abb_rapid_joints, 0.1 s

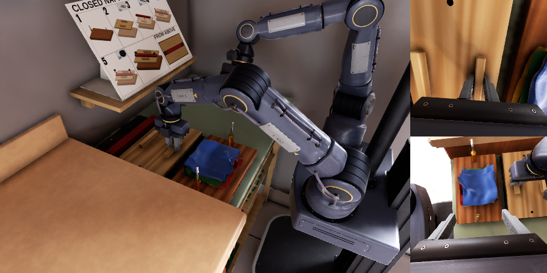R joints -68 37 -55 91 38 68 -84, 430 49 215, 1 43 -90, 100 -2 0, 95. L joints -3 51 7 68 -27 66 -72, 596 168 44, 0 -1 -100, -100 2 0, 20. Torso joints 437. Base. Camera 161 797 680, 35 -71 -61, -89 -45 1
T_ROB_R: MoveAbsJ [-68.1,36.7,-55.3,90.5,37.5,68.5,-84.4], vmax, fine, tool0;
T_ROB_R: g_MoveTo 95.0;
T_ROB_L: MoveAbsJ [-2.7,51.1,6.5,67.6,-27.1,66.3,-72.1], vmax, fine, tool0;
T_ROB_L: g_MoveTo 20.0;
Set_torso [437.4];
Set_base [0.0,0.0,0.0];

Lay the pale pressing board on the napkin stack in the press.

T_ROB_L: g_MoveTo 10.8;
